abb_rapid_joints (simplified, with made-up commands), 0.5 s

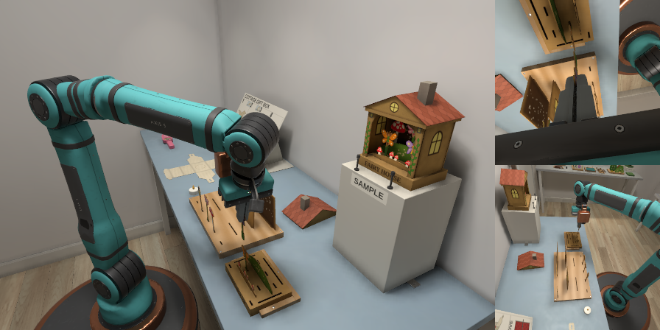R joints 58 -7 105 11 96 -142, 347 -378 172, 4 30 -95, -99 11 0, 2. Camera 65 -889 587, 46 78 -44, 85 -52 -3
MoveAbsJ [58.0,-7.0,104.7,11.0,95.9,-141.8], v10, fine, tool0;
g_MoveTo 1.5;

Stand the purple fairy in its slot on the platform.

MoveAbsJ [62.2,-0.1,105.9,9.6,88.5,-147.3], v300, fine, tool0;
g_MoveTo 0.4;
